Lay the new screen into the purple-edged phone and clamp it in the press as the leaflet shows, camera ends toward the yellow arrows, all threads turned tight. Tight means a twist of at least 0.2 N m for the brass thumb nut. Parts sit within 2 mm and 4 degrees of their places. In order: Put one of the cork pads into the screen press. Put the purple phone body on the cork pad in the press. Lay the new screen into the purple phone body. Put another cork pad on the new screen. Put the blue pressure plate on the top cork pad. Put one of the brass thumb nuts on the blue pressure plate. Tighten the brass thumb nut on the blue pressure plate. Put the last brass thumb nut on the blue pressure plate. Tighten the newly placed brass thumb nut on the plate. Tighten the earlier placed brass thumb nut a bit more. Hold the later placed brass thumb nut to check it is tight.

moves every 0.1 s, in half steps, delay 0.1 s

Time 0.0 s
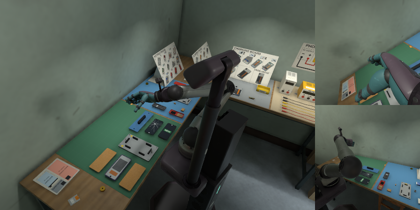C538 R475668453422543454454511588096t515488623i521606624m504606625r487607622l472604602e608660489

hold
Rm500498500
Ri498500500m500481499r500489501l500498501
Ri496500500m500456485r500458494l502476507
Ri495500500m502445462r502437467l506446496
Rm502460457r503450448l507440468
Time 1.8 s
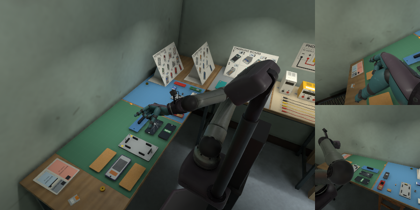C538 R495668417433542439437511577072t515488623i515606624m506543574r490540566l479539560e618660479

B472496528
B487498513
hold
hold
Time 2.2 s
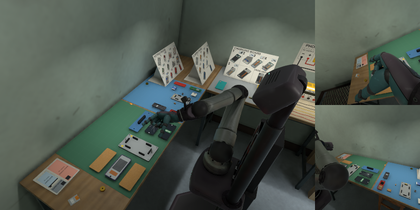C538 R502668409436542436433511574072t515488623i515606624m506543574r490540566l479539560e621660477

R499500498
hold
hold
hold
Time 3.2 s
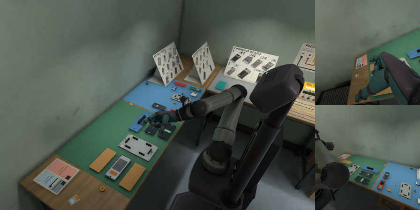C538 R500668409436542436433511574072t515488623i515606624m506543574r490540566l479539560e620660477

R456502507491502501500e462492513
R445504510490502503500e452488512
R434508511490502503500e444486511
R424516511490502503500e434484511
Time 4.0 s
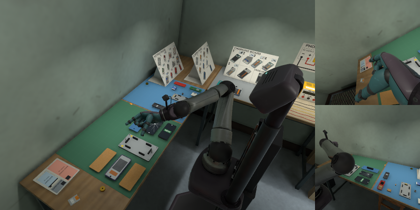C538 R480672412435534432434518573072t515488623i515606624m506543574r490540566l479539560e603656480

R398564502499498498500e401472490
R400576498503496498500e398470482
R403586496506494498500e396472476
R408594492510492497500e395472467
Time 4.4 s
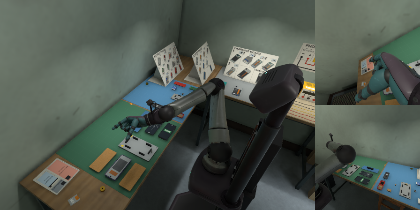C538 R463681412436533430433520571072t515488623i515606624m506543574r490540566l479539560e587652479

R414600491514490495500e395470460
R424604491518488494500e397470453
R434608491521486492500e402470447
R445608495526484491500e408472441
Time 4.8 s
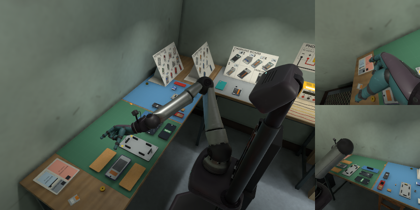C538 R448698411441539429429517568072t515488623i515606624m506543574r490540566l479539560e570648474

R454606501529482489500e413472435
R461602508533480488500e420472430
R469594515535480487500e427472427
R476584522535482484500e436474425
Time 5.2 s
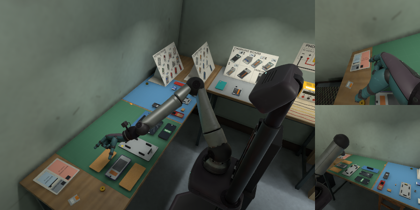C538 R440716411451552430423511563072t515488623i515606624m506543574r490540566l479539560e555644465

R481574528537484483500e443474425
R486562535537484483500e449476426
R489550540537486486500e456476428
R493538545535488487500e465478431
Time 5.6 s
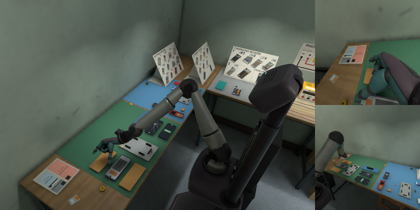C538 R436732416465571440417505555072t515488623i515606624m506543574r490540566l479539560e544639450

R494528546535492487500e470482438
R496520545532494487500e476484443
R496512542529496489500e481488450
R495506538523496491500e484490457
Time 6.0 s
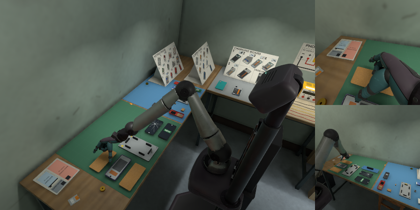C538 R435737424473584453414502551072t515488623i515606624m506543574r490540566l479539560e540637441

R498500531520496493500e487492465
R499496526515498497500
R500498517510498497500
R501498509506500498500
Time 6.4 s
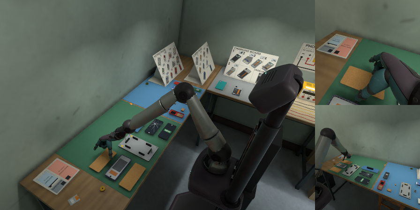C538 R434738429477589461413499550072t515488623i515606624m506543574r490540566l479539560e538635437

R501498504
hold
hold
hold
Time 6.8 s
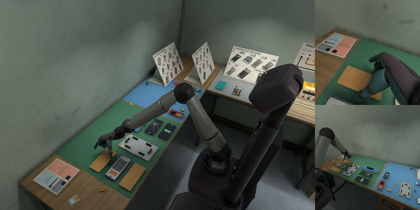C538 R434738430478590463413499550072t515488623i515606624m506543574r490540566l479539560e538635436

hold
hold
R504496502
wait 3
R502520496t500502501i500498501
R500540493t500505501i500496501
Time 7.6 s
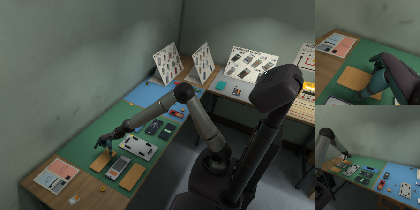C538 R434738430478590463413499550072t515488623i515605624m506543574r490540566l479539560e538635436

R500558490t500505501i500495501
R499560491t500507501i500495501
R501556494
R502548499
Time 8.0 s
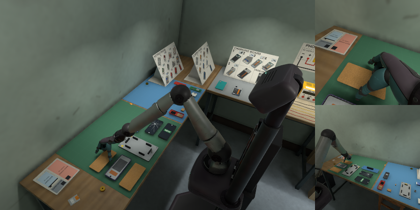C538 R434747429478590463413499550060t515494624i516595627m506543574r490540566l479539560e533640436

R502532499
hold
hold
Rt500501500i500506498
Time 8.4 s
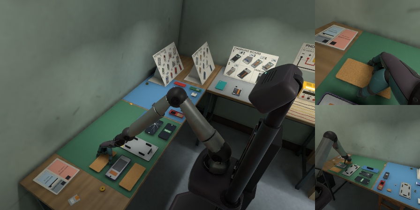C538 R434752428478590463413499550056t515497625i516593627m506543574r490540566l479539560e531642437

Rt500510501i500497500m500500498r500500498l500500498
Rt499500500i500504498m501500500r500501500l501500500
Rt500497499m500500501
Rt500501500m500500501r500500501l500500501
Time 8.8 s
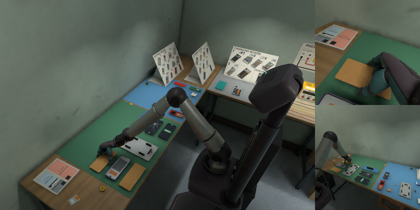C538 R434752428478590463413499550052t515500625i516591628m507543574r490540566l479539559e530642437

Rt501510501i500499500m500500498r500500498l500500498
Rt501514501i500495501m500500497r500500497
Rt500501499i500506498m500500501r500500501l500500501
Rt499499499m500500502r500500501l500500501
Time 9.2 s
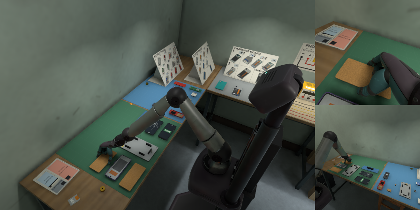C538 R434752428478590463413499550048t516504625i516591628m506543572r490540564l479539558e530642437

Rt499502500i499500500m500500499r500500499l500500499
Rt500506500m500500497r500500497
Rt501505501m500500497r500500497l501500497
R504492502500502500500t500503500i500499500m500500497r500500497
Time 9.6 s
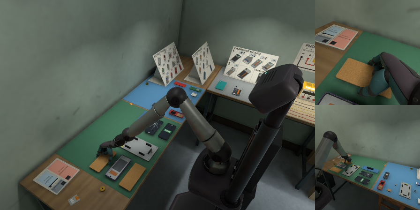C538 R434752428478590463413499550048t515506625i515593627m506543571r490540563l479539557e530642437

R510470503500506500500m500500497r500500497l501501498
R517450507500514500500m500500497r500500497l500500498
R535442514500526500500i501497500m500500497l500501498
R550448521500540500500r499501498
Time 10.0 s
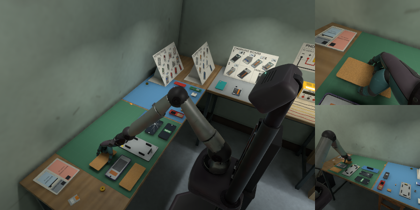C538 R435747429477590464416499554048t515506625i515593627m506543568r491540560l479540554e534637431

R563460526500552500500m500501498l500501499
R569470531500560500500t500503500m500501499r499502499
R573480533500564500500r500501500
R573486536501566502500
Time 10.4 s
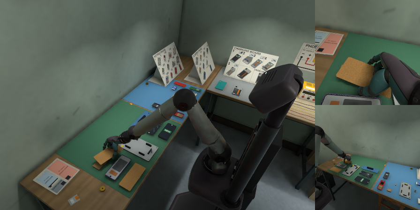C538 R443742433469590470431500572048t515506625i516593627m506544566r490541559l479541553e536630414

R573490536501564502500i500497500
R572492534503564500500
R575494535503566500500t500503500
R576494534503568500500t500504500m500500501
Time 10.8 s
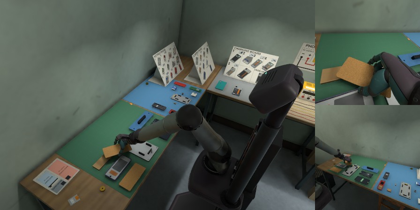C538 R456741440460590485466500594048t515506625i516592626m506544565r490542559l479541553e537635379

R577492535503572500500
R581494537503576500500i499496500
R581494537503578500500
R581500537503576500500i500496500
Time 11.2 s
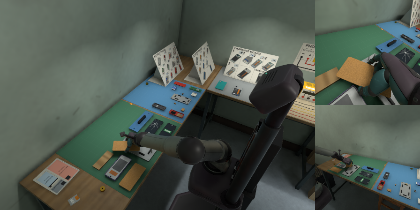C538 R469741446458591503506500600047t515506625i515592626m506544566r490542559l479541553e537654353

R573508533501568502500t500505500
R564518527500558500500
R548530522502542499500
R532534514502528499500i500495501
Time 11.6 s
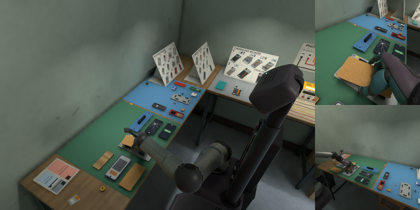C538 R480742452461590518542500591047t514507625i515592626m506544566r490542559l479541553e535670345

R517526510
hold
R504504502499502498500
hold
